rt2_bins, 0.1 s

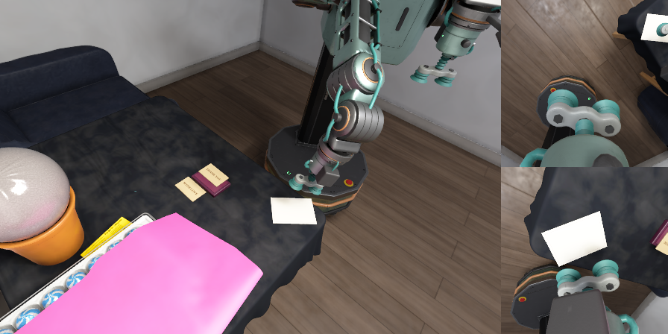R 721 -203 83, 5 -25 -97, 14 -96 26, 40. L 585 -4 303, 0 0 -100, 0 -100 0, 40. Camera 1123 -316 544, -69 -3 -73, -13 99 9

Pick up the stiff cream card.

0 132 131 123 128 128 128 0 128 128 128 128 128 128 0
